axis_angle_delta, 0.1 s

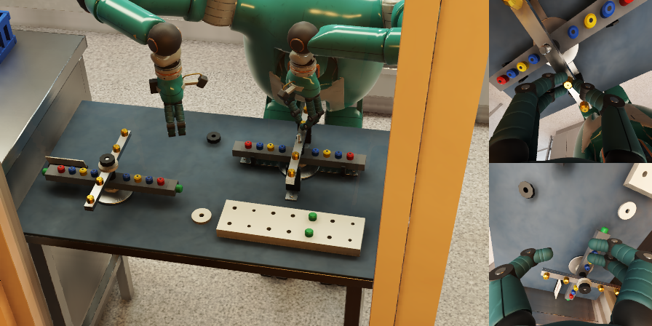R 459 -263 152, 0 0 -100, 94 34 0, 47, tips 0 -33 129, 12 32 131, -12 31 131. L 333 17 99, 0 0 -100, -56 -83 0, 7, tips 0 11 145, 12 -12 146, -12 -13 146. Base. Camera 1830 212 1303, -73 -17 -66, -19 98 -4

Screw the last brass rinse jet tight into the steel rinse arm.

right position: 0.0 0.0 0.0; gripper: 4.7; thumb: 0.0 0.1 0.0; index: 0.0 0.0 0.0; middle: 0.0 0.0 0.0
left position: 0.1 0.1 0.0; rotation: 0.00 0.00 -1.00 27.5; gripper: 0.0; thumb: 0.0 -1.9 -1.0; index: 0.0 1.3 -0.5; middle: 0.0 1.4 -0.6
base: 0.0 0.0 0.0
